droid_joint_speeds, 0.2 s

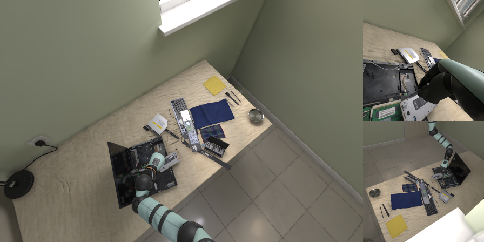R joints -30 8 65 66 -43 26, 426 16 881, 7 -6 -100, 57 -82 9, 0, tips 14 39 124, 21 53 125, 5 51 124, -12 43 55, -28 40 51. Torso joints 596. Base. Camera 246 -34 1777, 30 -22 -93, -59 -81 0

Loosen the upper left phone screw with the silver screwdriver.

[0.03, 0.82, -1.29, 0.68, -0.50, 1.17, 1.00, 0.000, 0.000, 0.000, 0.000, 0.000, 0.000, 0.000, 0.000, 0.000, 0.000, 0.000, 0.000, 0.000, 0.000, 0.000, 0.000, 0.000, 0.000, 0.00]
